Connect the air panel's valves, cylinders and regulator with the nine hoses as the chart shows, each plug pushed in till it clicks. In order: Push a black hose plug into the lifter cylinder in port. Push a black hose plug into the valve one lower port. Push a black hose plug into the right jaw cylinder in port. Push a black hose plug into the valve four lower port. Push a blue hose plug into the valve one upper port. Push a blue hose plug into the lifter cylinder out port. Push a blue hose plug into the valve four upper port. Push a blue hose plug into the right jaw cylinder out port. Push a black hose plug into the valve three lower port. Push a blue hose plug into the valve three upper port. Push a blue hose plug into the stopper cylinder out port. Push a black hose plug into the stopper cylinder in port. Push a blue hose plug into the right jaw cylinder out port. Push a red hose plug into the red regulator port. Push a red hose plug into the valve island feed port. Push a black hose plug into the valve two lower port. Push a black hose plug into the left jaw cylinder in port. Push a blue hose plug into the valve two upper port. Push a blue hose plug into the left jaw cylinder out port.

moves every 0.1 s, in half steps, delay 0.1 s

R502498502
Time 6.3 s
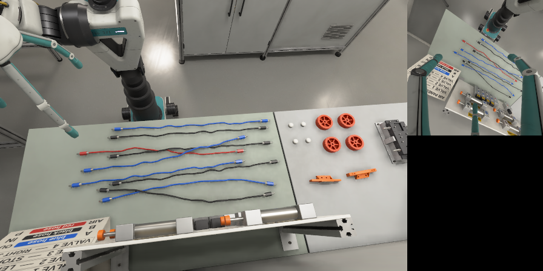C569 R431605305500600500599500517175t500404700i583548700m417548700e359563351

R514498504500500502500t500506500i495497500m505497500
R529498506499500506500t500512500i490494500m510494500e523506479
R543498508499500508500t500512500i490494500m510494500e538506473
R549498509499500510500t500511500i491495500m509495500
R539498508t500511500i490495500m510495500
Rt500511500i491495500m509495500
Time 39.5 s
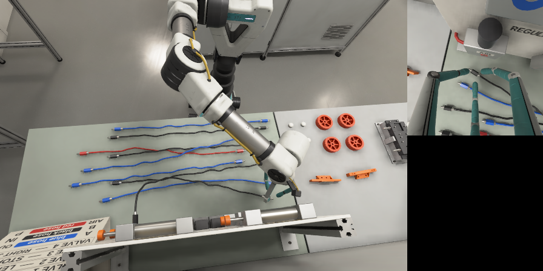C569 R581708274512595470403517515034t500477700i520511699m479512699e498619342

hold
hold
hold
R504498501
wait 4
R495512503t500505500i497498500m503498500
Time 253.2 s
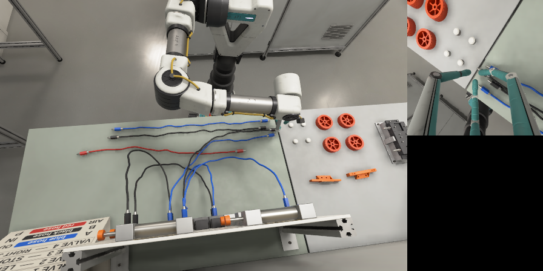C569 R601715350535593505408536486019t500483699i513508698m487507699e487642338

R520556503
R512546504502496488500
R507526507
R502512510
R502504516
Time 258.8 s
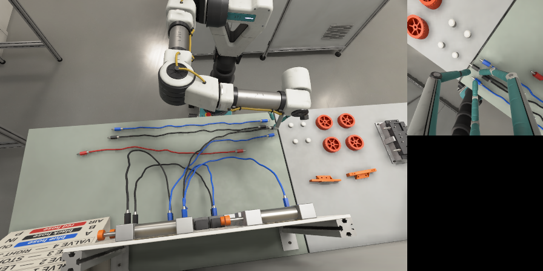C569 R594709349517598504404517480025t500481700i516509699m483510699e493632339

R494548501
R494558501500504500500
R496556499
R498550502
R500536502
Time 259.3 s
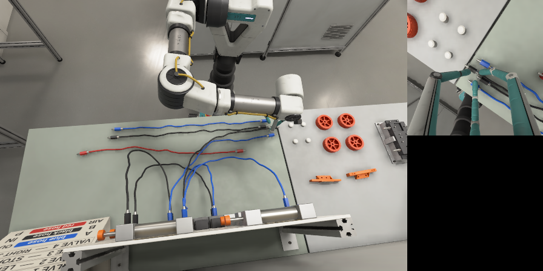C569 R592719349517598503403518482025t500481700i516509699m483510699e492638338

R502526502
R502518502
R502514502
R504512503
R506512503
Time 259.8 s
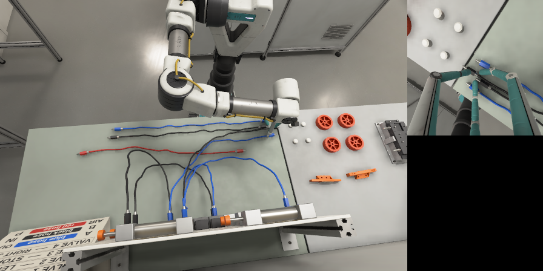C569 R593722349518598503403518482025t500482699i516509699m483510699e492640338

R510512503
R510512503
R510514503500500500500
R508514501501500494500t500496502
R504516501502500488500t500494503e472518500
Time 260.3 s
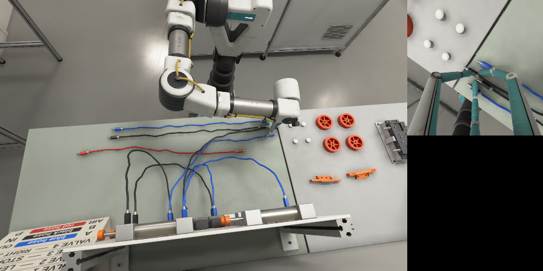C569 R594722349520598503404520482022t500486697i516509699m483510699e492640338

R502516500502500484500t500492503
R502516500502500488500t500490504
Rt500489504
R504514503t500489504
Rt500490504
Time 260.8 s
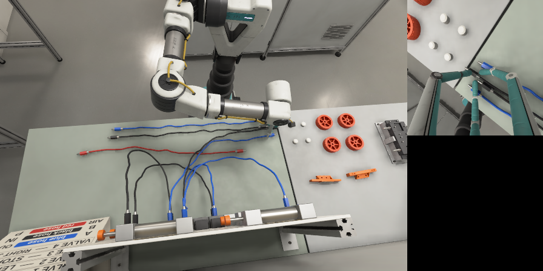C569 R594723349528596504406528482024t500482699i516509699m483510699e487643338

Rt500491503
Rt500498501
Rt500499500i499499500m501499500
R502510502501500494500t500503499i496498500m504497500
R504512503505500482500t500504499i496498500
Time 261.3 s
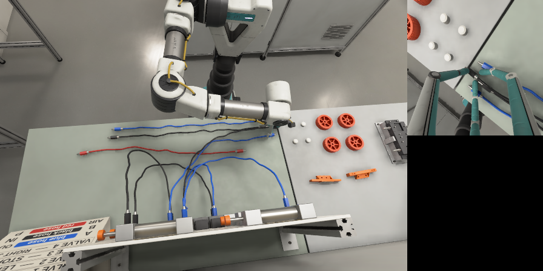C569 R595723349529596505406529483026t500477700i515508699m485509699e486643338

R502514502506500473500t500502499i496498500m504498500
R502514502507500469500i496497500m504498500
R500516502505500466500i496498500m504498500
R500516502507500465500t500499500i501501500m504499500
R500518502507498467500t500510497i489495496m512495496
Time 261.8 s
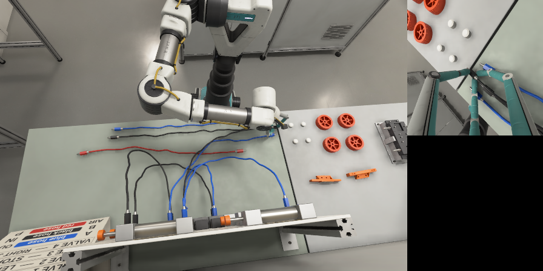C569 R596724350548587508414549484016t500478699i510504699m490503699e472654341

R498518500507498469500t500526491i471486486m528486486
R498514500503500478500t500539483i455478473m543479474
R498512502t500539483i455478472m545478472
Rt500536484i455478471m544478471
Rt500533486m544477471
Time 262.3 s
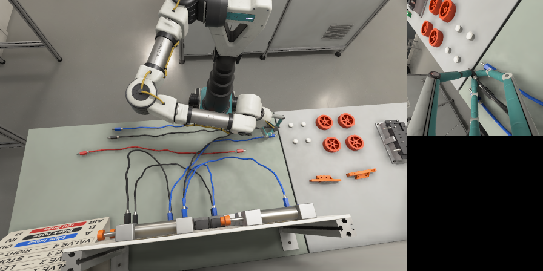C569 R596724350561579510423562485009t500485696i508502698m493503698e464662344

R500508502502500500500
R500502502i454479472
R500492502
R500480502
R500462502
R502444502t500531487i453477470m545476470
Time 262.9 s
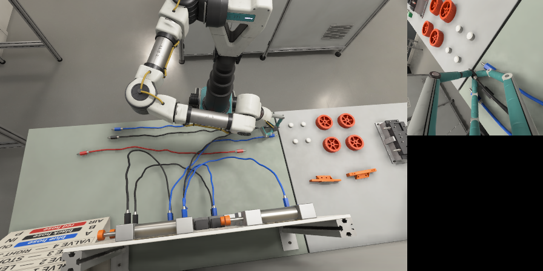C569 R596724350561579510423561485008t500486696i508504698m493503698e463662344

R502436502
R502434502
R502450502
R502468502
hold
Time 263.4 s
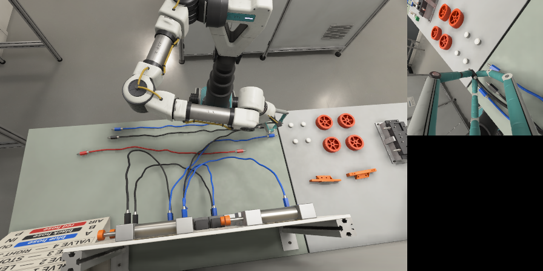C569 R596712350561579511423562485008t500486696i508504698m493503698e463656344

Rt500530488m546477470
hold
hold
Ri452478469m546477469
hold
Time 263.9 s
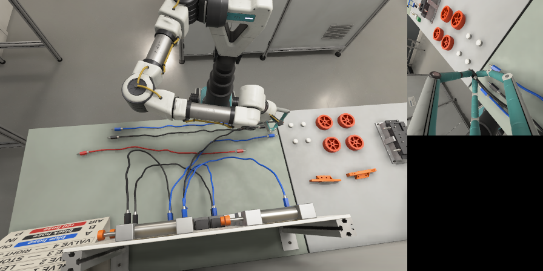C569 R596711350561579511423562485008t500486696i508504698m493504698e463655344

hold
hold
hold
R495490495500506498500e483490504
R485478490499516496500e468482509
R471462479499528494500t500529489i452478469m547477469e449470517
